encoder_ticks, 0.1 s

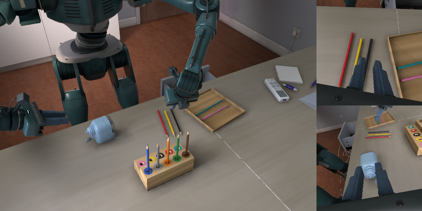R joints 52 61 -68 89 -40 70 -94, 427 -191 173, -15 90 -42, 99 16 -1, 22. L joints 84 30 -111 74 108 -92 32, 432 210 91, -49 10 -87, 18 98 1, 16. Torso joints 403. Base. Camera 1124 -171 762, -70 31 -65, 40 92 0
2640,2737,1271,3055,1594,2839,982,22,3005,2391,790,2893,3271,1004,2407,16,403,0,0,2048

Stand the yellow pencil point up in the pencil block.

2640,2737,1271,3055,1594,2839,982,22,2998,2388,789,2895,3266,1013,2413,16,403,0,0,2048
